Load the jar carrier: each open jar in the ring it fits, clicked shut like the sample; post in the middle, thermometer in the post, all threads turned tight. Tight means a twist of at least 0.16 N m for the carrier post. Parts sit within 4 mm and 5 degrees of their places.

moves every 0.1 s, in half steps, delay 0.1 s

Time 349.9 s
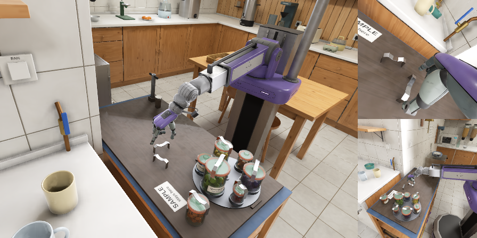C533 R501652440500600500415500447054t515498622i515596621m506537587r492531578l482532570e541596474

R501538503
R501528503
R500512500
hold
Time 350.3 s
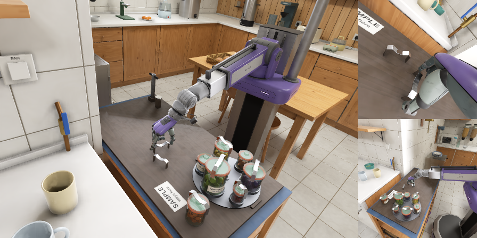C533 R502659440500600500415500447054t515497622i515596621m506537587r492531578l482532570e541602474

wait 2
Rt500503500i500497501
Rt500505500i500495501
hold
Rt500504500i500496501
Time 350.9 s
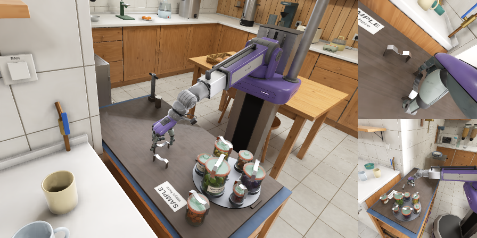C533 R502659440500600500415500447049t515501622i515593621m506537587r492531578l482532570e541603474

Rt500504500
hold
Rt500504500i500497500
Rt501515500i501484502m500498497r500499497l501500498
Rt501527497i502472500m500498496r500499496l502499496
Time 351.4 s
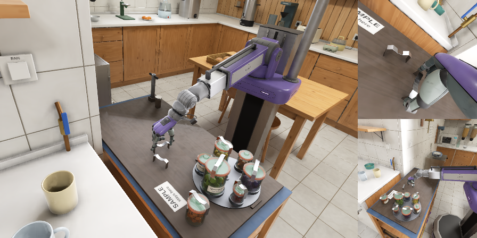C533 R502659440500600500415500447046t515503622i515591622m506537587r492531578l482532570e541603474

Rt501531496i502469499m500498496r500499496
Rt502534494i502468498m500498496r500499496l502500496
Rm500498496r500499496l502500496
Rm500499496r500499496
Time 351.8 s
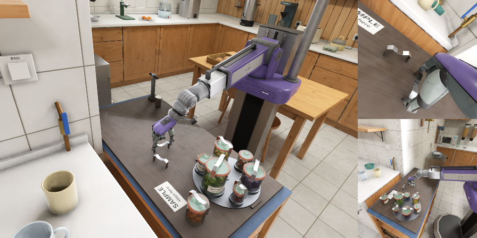C533 R502659440500600500415500447042t515504622i515587622m506534582r492530574l483531566e541603474

Rm501499496r500499496l501499496
R501492503m501499496r500499496l500499496
R499476502m500499496r500499496
R511458496500506500500m500499496r500499496l500500497
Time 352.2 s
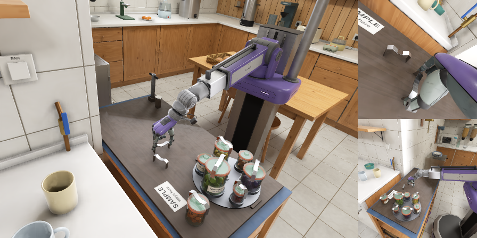C533 R502659440500600500415500447041t515504622i515588622m507533577r492529570l484530561e541602474

R530446483500514500500m500499496r500500496
R550444472500524500500
R563446463500532500500m500500497r500500497l500501499
R573450456500536500500
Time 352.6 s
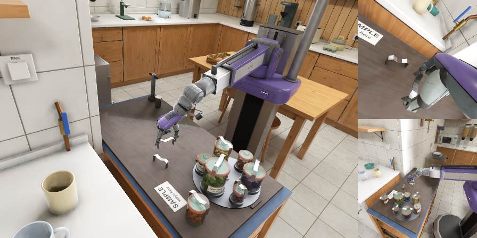C533 R507649436500600500410500456040t515505622i515588622m507532573r492528566l483530557e547594470

R573454454500536500500
R575454455500536500500
R575454455501536498500m500501499r500501498
R574456457501536498500
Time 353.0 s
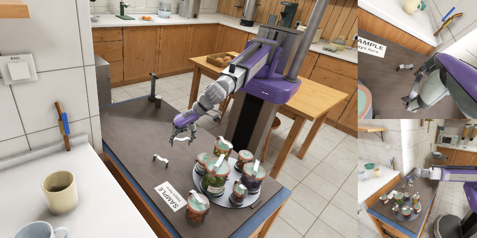C533 R523639427499600500402499481040t515505622i515588622m507532571r492528565l483531556e563586457

R573460456500536500500
R573470456500536500500
R569488459501534498500
R552510468501526498500
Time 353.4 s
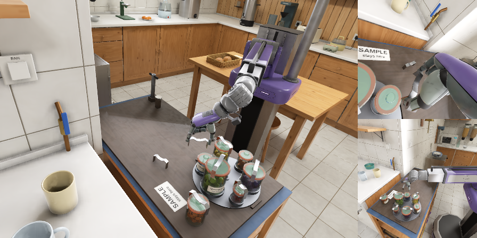C533 R538631417499600499400499507041t515505622i515588622m507533570r492529564l483531556e576580443

R528526482501514498500
R511526494501506498500
R504514500
hold
